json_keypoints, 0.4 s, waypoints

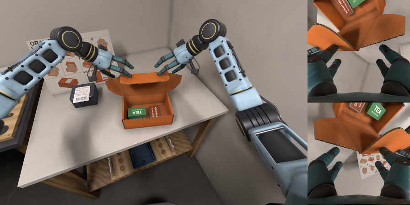R 625 -113 230, 28 58 -76, -55 75 36, 83, tips 18 -48 132, 19 51 131, -19 47 132, -19 -47 132. L 622 84 229, 31 -57 -76, 52 77 -36, 86, tips 19 51 131, 19 -51 131, -19 -50 131, -19 50 131. Base. Head -6 48. Camera 133 -8 565, 66 -7 -75, -10 -100 0
{"right": {"points": [591.1, -182.6, 321.2, 653.7, -151.7, 210.8, 596.5, -74.4, 248.3], "thumb": [18.4, -48.3, 131.7], "index": [18.6, 51.2, 131.4], "middle": [-18.6, 47.1, 131.6], "ring": [-18.6, -47.5, 131.7]}, "left": {"points": [584.9, 151.8, 320.7, 649.5, 125.0, 209.8, 594.7, 42.9, 248.2], "thumb": [18.8, 50.7, 131.3], "index": [18.6, -51.4, 130.8], "middle": [-18.6, -50.0, 130.9], "ring": [-18.6, 50.4, 131.1]}, "base": [0.0, 0.0, 0.000], "head": [-0.099, 0.839]}

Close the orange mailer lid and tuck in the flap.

{"right": {"points": [562.4, -182.4, 305.5, 642.8, -157.2, 206.5, 593.1, -76.1, 237.3], "thumb": [18.4, -47.6, 130.8], "index": [18.6, 47.3, 130.8], "middle": [-18.6, 48.0, 130.9], "ring": [-18.6, -47.9, 131.0]}, "left": {"points": [555.9, 150.3, 305.5, 634.3, 123.8, 207.9, 593.6, 50.0, 235.6], "thumb": [18.8, 42.7, 131.3], "index": [18.6, -37.8, 131.7], "middle": [-18.6, -36.9, 131.4], "ring": [-18.6, 37.7, 131.6]}, "base": [-0.1, 0.1, 0.000], "head": [-0.100, 0.838]}
